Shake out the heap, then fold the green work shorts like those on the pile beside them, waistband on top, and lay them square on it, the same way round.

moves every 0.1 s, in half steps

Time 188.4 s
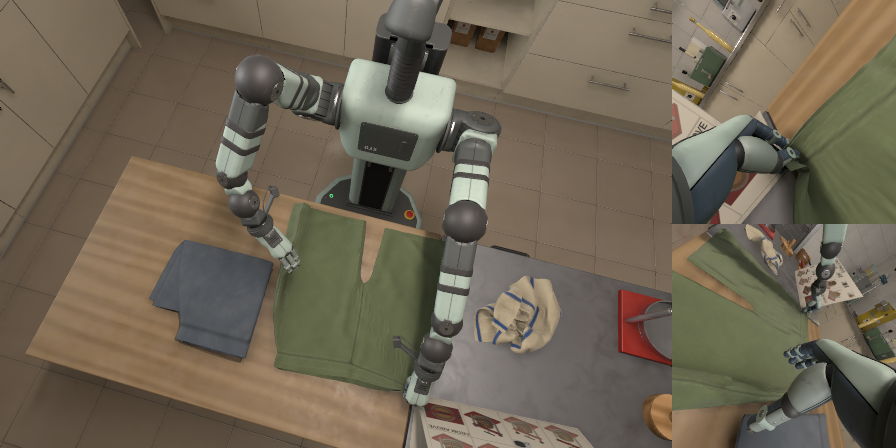C568 R477756334500600499573500431081t512490603i518589604m503589605r489590603e472653386 L557780248500600500524500597000t518462604i519454607m504468601r490462602e576692329

R513520555500470500500
R515520556502470501500e497508489
R515518556502470501500e500508488
R515518556500470500500e496508491
R514520558501470498500e496510491
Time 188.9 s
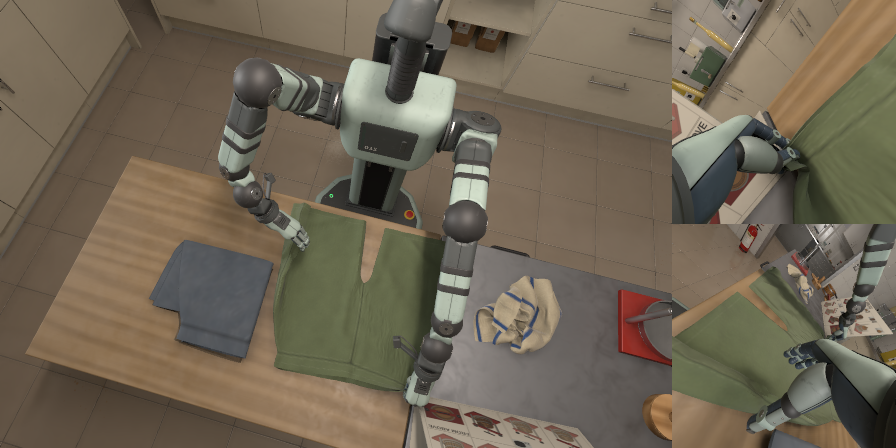C568 R481762349500600499589500455081t512490603i518589604m503589605r489590603e471654385 L557781248500600500524500597000t518462604i519454607m504468601r490462602e576692329

R512520557501470498500
R513522552500470500500
R512526545500472500500
R510534537500482500500
R507540527
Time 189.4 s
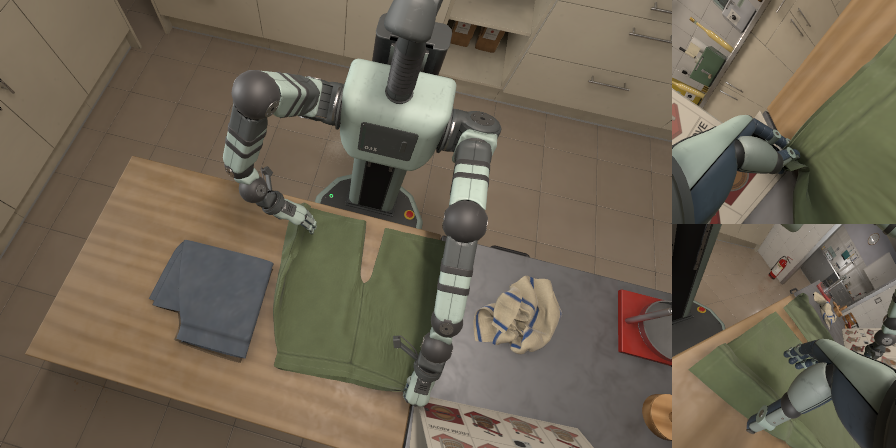C568 R484770361500600499597500476081t512490603i518589604m503589605r489590603e470658381 L557780248500600500524500597000t518462604i519454607m504468601r490462602e576692329

R505544522
R504544516
R504528509
hold
hold
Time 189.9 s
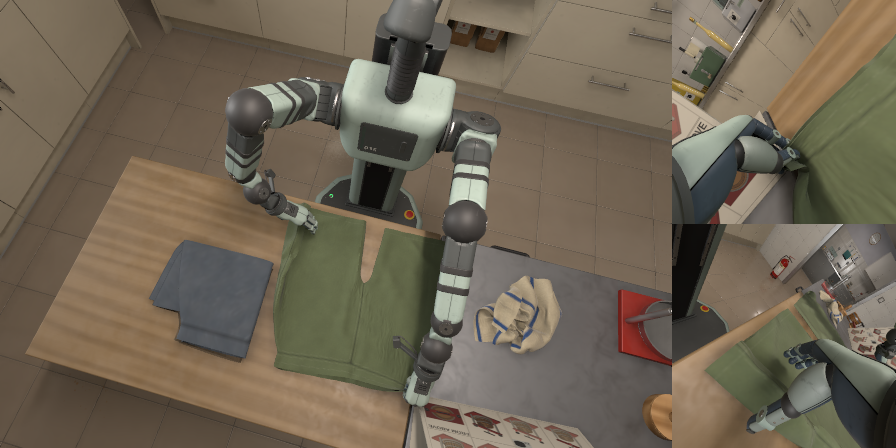C568 R484778364500600500597500476081t512490603i518589604m503589605r489590603e466664376 L557781248500600500524500597000t518462604i519454607m504468601r490462602e576692329

hold
hold
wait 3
R502502501
R502506501
R499508502
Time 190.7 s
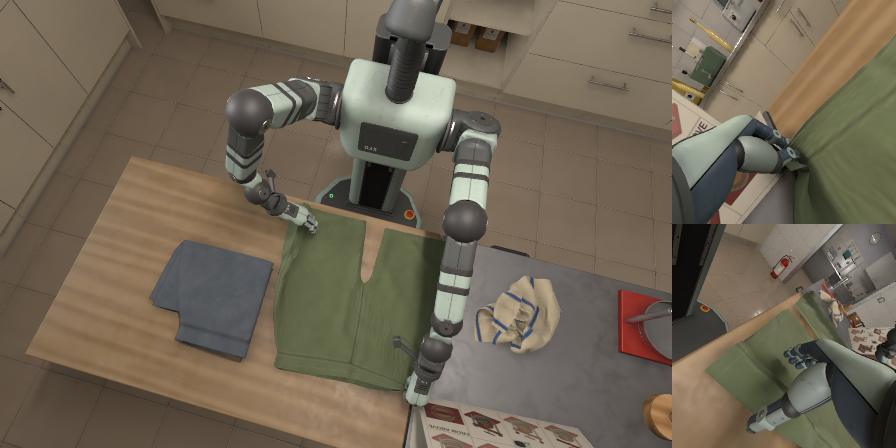C568 R484778363500600500597500476081t512490603i518589604m503589605r489590603e466665375 L557780248500600500524500597000t518462604i519454607m504468601r490462602e576692329

R499508502
R502508501
R502508501
R502506501
R502506501
